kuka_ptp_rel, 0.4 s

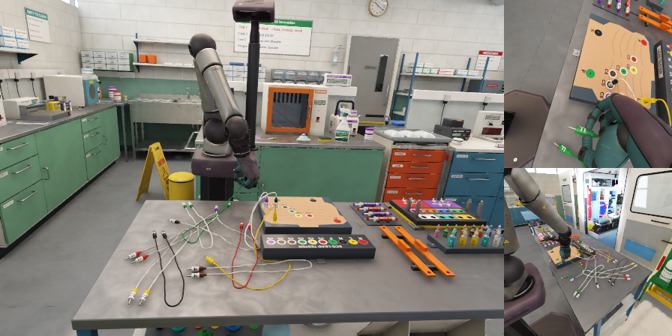R joints 31 18 51 129 -1 38 -50, 311 105 92, -26 -36 -90, 27 86 -43, 0, tips 17 35 106, 20 55 109, 6 45 63, -11 43 56, -22 42 51. Torso joints 700. Base. Camera 1384 43 506, -95 8 -30, 7 100 5

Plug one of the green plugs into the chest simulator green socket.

PTP_REL {A1 -17.04, A2 -5.34, A3 -6.03, A4 0.29, A5 -13.74, A6 -0.38, A7 28.62}
GRIP(0.0)
SET_thumb({thumb_x -0.8, thumb_y -1.1, thumb_z 0.1})
